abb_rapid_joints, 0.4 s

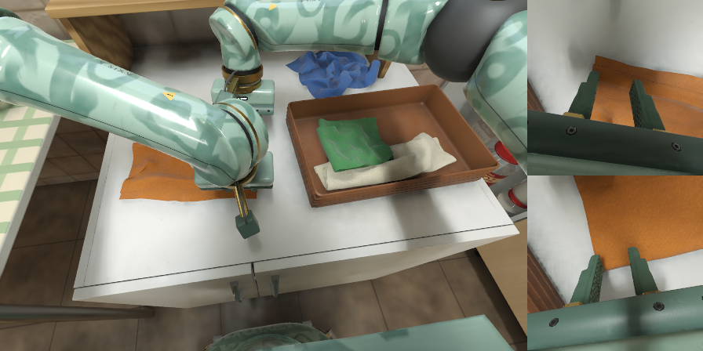R joints 110 9 -103 72 -103 98 -141, 564 -17 35, -23 4 -97, 16 99 1, 32. L joints 120 11 -112 120 98 -85 132, 451 4 38, 25 -3 -97, 11 99 0, 38. Torso joints 130. Base. Head -8 60. Camera 237 -9 440, 49 -7 -87, -14 -99 0
T_ROB_R: MoveAbsJ [110.1,9.1,-102.9,72.1,-103.1,98.4,-140.6], vmax, fine, tool0;
T_ROB_R: g_MoveTo 31.9;
T_ROB_L: MoveAbsJ [120.3,10.6,-111.7,120.4,98.1,-85.2,131.9], vmax, fine, tool0;
T_ROB_L: g_MoveTo 38.2;
Set_torso [129.5];
Set_base [0.0,0.0,0.0];
Set_head [-7.9,60.0];

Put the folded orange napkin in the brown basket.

T_ROB_R: MoveAbsJ [109.9,8.9,-102.9,72.1,-103.2,98.2,-140.3], vmax, fine, tool0;
T_ROB_L: MoveAbsJ [120.0,10.3,-111.8,120.0,97.6,-85.0,132.1], vmax, fine, tool0;
Set_base [0.1,0.1,0.0];
